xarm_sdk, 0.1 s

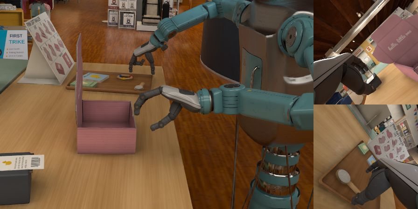R 452 -515 864, -6 -20 -98, 97 -25 0, 56, tips 15 -2 125, 15 95 126, 6 43 75. L 503 285 935, 71 -3 -71, -71 3 -71, 46, tips 15 -16 125, 21 -77 125, 4 -77 126. Base. Camera 614 1323 1310, -12 -94 -31, -99 11 6
right.set_servo_cartesian([451.7, -514.6, 863.7, -179.8, 12.0, 75.3])
right.set_gripper_position(498)
right.move_thumb(15.2, -2.2, 124.8)
right.move_index(15.4, 94.9, 125.5)
right.move_middle(6.0, 43.3, 74.5)
left.set_servo_cartesian([503.1, 284.8, 935.1, -135.0, 0.0, -92.7])
left.set_gripper_position(408)
left.move_thumb(15.2, -16.3, 124.6)
left.move_index(21.0, -77.4, 125.4)
left.move_middle(4.0, -77.4, 125.6)
base.move(0.0, 0.0, 0.0)

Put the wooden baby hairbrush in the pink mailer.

right.set_servo_cartesian([451.4, -514.3, 843.7, -179.8, 12.0, 75.7])
right.set_gripper_position(382)
right.move_thumb(15.2, 6.7, 119.2)
right.move_index(15.4, 83.4, 114.9)
right.move_middle(6.1, 43.5, 74.6)
left.set_servo_cartesian([502.9, 285.1, 935.3, -134.9, 0.0, -92.7])
left.set_gripper_position(413)
left.move_index(21.0, -77.2, 125.4)
left.move_middle(3.6, -77.9, 125.5)
